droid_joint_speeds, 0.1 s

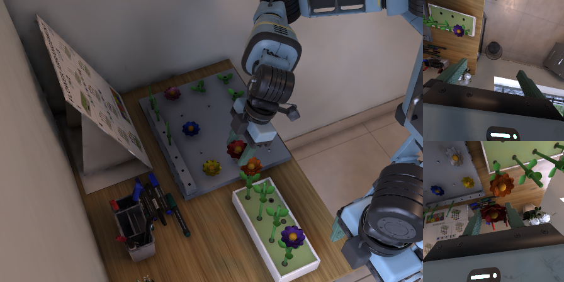R joints 78 41 -72 108 58 -89 62, 500 -192 248, 34 0 -94, 0 100 0, 50. L joints 119 35 -90 83 -75 103 -130, 500 208 466, 0 0 -100, 0 100 0, 110. Torso joints 509. Base. Camera 812 362 1178, -24 -53 -81, -91 41 -1

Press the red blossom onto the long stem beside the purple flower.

[0.17, -0.58, -0.08, -0.07, -0.03, -0.29, 0.42, 0.65, 0.01, 0.00, 0.01, 0.01, 0.00, 0.01, 0.01, 0.00, -0.002, 0.000, 0.000, 0.00]
